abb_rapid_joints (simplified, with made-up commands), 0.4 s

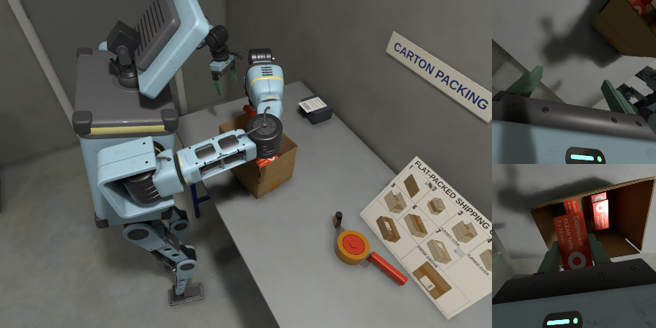R joints 107 0 -83 80 95 -98 60, 427 70 277, 0 0 -100, 34 -94 0, 49. L joints 95 74 -77 126 92 -85 8, 375 310 229, 14 -15 -98, -70 -71 0, 108. Torso joints 505. Base. Camera 100 -817 1066, 20 62 -76, 96 -29 2
T_ROB_R: MoveAbsJ [107.1,0.3,-83.0,79.7,95.3,-98.0,60.1], v10, fine, tool0;
T_ROB_R: g_MoveTo 49.0;
T_ROB_L: MoveAbsJ [95.3,73.9,-77.3,126.3,91.9,-85.2,7.7], v10, fine, tool0;
T_ROB_L: g_MoveTo 107.6;
Set_torso [505.5];
Set_base [0.0,0.0,0.0];

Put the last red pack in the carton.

T_ROB_R: MoveAbsJ [106.0,0.4,-83.6,80.0,94.2,-97.0,60.0], v30, fine, tool0;
T_ROB_R: g_MoveTo 47.2;
T_ROB_L: MoveAbsJ [95.4,73.8,-77.3,126.3,92.0,-85.3,7.8], v10, fine, tool0;
Set_base [0.1,-0.1,0.0];
